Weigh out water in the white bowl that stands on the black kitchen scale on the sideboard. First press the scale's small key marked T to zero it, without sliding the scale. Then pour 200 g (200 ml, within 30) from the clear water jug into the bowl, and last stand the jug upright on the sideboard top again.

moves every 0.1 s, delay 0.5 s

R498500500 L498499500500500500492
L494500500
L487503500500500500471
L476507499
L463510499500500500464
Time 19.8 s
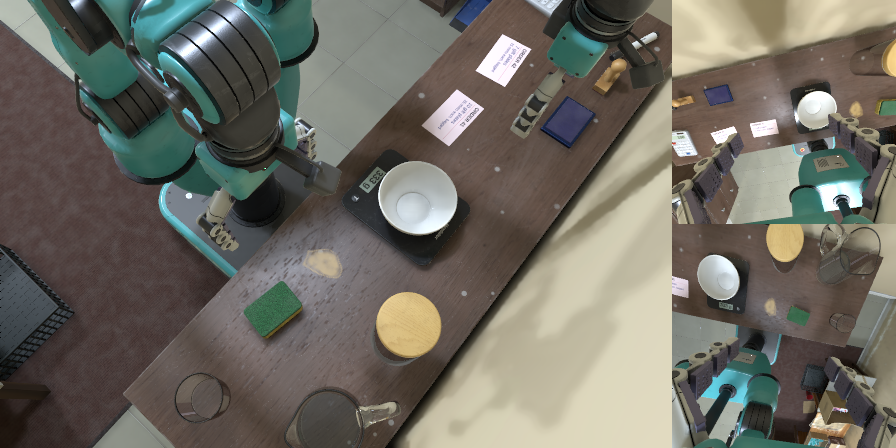C570 R476637306500600500436500423116e396590378 L569650350500600500436500423116e485595419

L451513499
L443516499500500500460
L439519499
L438522498500500500469
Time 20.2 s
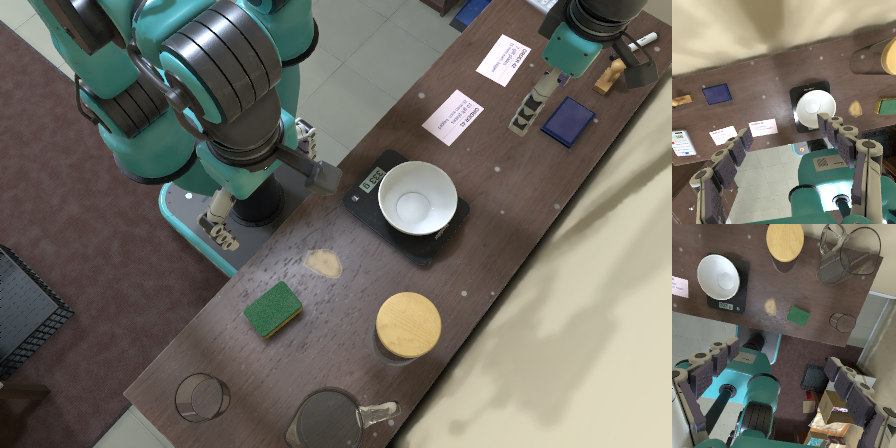C570 R476637306500600500436500423116e396590378 L567651350500600500436500423087e484595420

L440526499
L443531499500500501483
L448536499
L453541499500500501493
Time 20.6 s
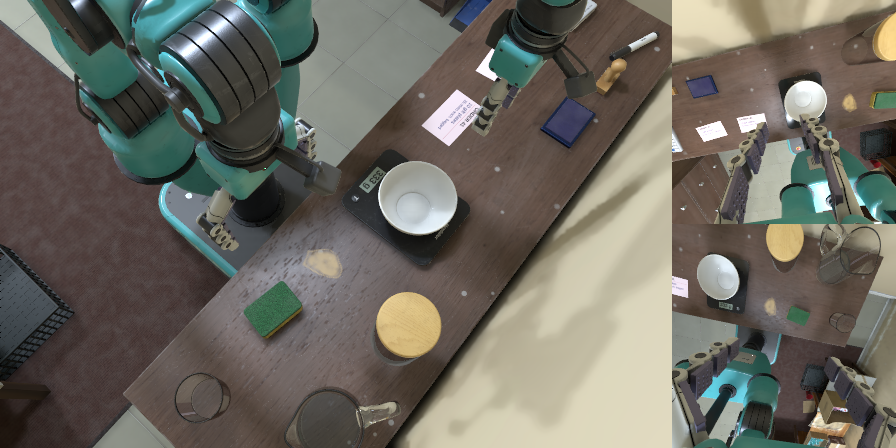C570 R476637306500600500436500423116e396590378 L548657350500600500436500423036e472591428

L459546499
L465549499
L471552499
L476554499
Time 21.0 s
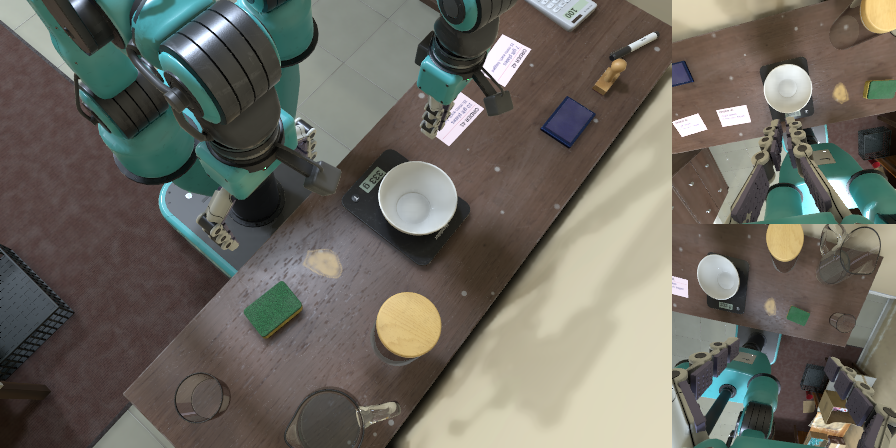C570 R476637306500600500436500423116e397590378 L528667350500600500436500423005e464590436

L479555500
L480555500
L481554500
L482551500
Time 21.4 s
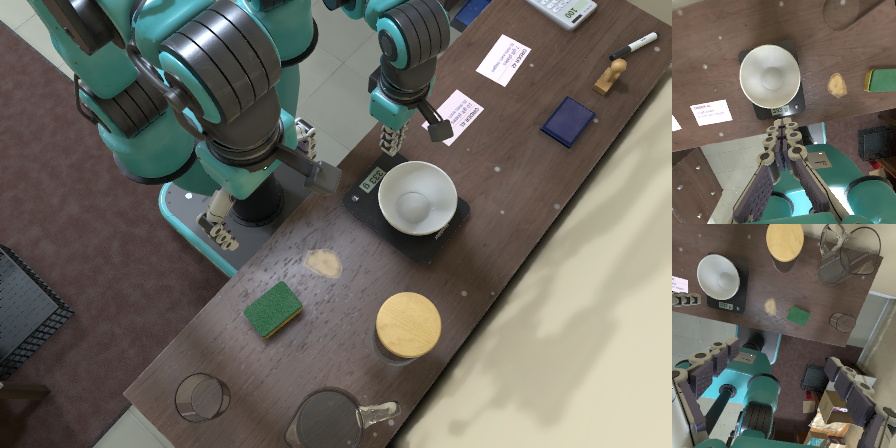C570 R476637306500600500436500423116e397590378 L516684349500600500436500423000e463590437

L485542500
L488532500
L492519500
L495509500
